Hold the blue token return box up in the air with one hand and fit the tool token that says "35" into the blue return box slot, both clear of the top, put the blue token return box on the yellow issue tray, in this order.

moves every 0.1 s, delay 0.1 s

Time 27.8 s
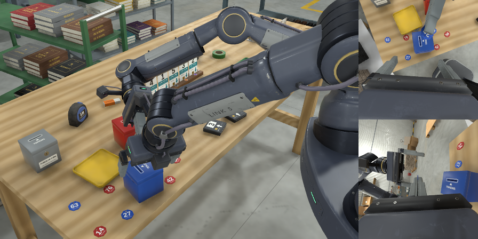C535 R480631414521526406460590516000e539583473 L482639398476587542591505542110e554542344

R505498505507493515500 L505509507517496509500
R505498506508493515500 L505509507517496509500
R505498505508492515500 L505509506517496509500
R504497505507492515500 L505509506517496509500
R504497506507492515500 L505508506518496510500
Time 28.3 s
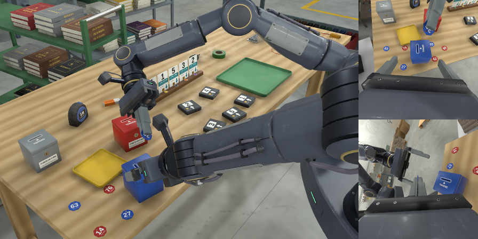C535 R482630417524544414436574520000e541575471 L484644402460566563587505550110e550556320

R504497506507492515500 L504507506518496510500
R504498506508492515500 L503510505517496509500
R504498506508493515500 L503516504516497508500
R503497507507492514500 L502520503514497508500
R502496507507491513500 L501522502510497506500
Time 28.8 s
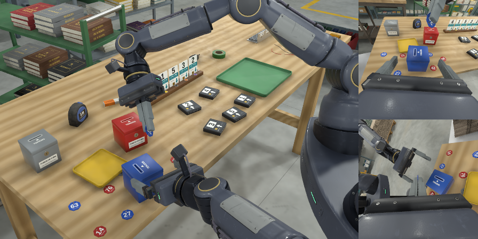C535 R483630420521562424416550518000e545566469 L486651404447537576582501557110e549602293

R501497507507492510500 L501518501507498504500
R501497507506494507500 L501509501
R501498504504496504500
R500498502502498502500
hold
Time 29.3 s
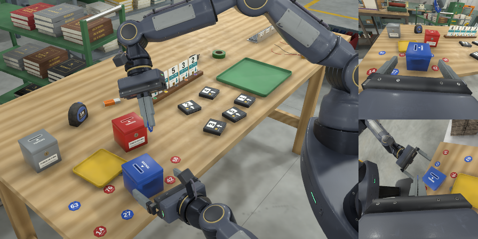C535 R483628423519573434407535512000e547562466 L486657404442525578580500559110e554626290

R501499501
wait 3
R502500501 L501500501
hold
hold
L501499501
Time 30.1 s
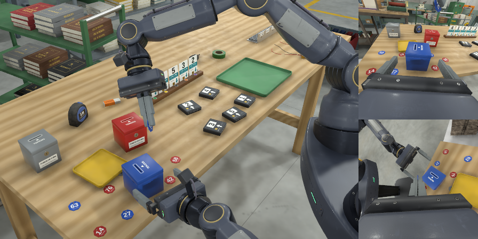C535 R483628423519574435407534511000e547562466 L486658405443526578580500559110e554626291

hold
L500500502
L495506509
L489512517
L483514524
L480511527
L483507524
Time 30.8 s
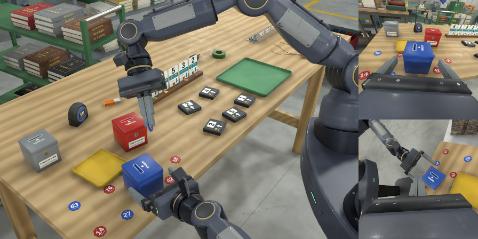C535 R483628423519574435407534511000e547562466 L482662411443526578581500559110e549631297

L488505518
L494502509
hold
hold
L501499499500500500464
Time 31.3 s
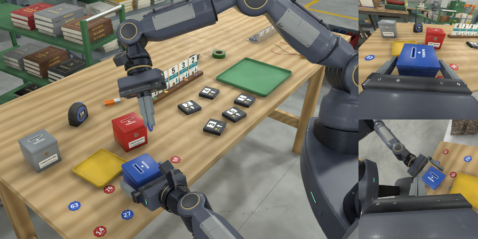C535 R483628423519574435407534511000e547561466 L476665419443526578581500559110e544633304

hold
L501500500
hold
hold
hold
